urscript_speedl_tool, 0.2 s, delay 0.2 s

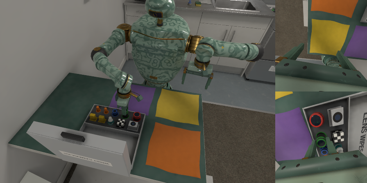R -57 718 610, 0 100 1, -22 1 -98, 33. L 310 590 686, 0 100 0, -95 0 33, 110. Base. Camera 798, 1 69 73, 100 -1 0

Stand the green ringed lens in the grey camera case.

speedl(in_tool([0.001, -0.004, 0.026, 0.00, 0.00, 0.00]), a=5) # right
rq_move(255) # right
speedl(in_tool([0.000, 0.000, 0.000, 0.00, 0.00, 0.00]), a=5) # left
rq_move(0) # left
set_base([0.000, 0.000, 0.00])
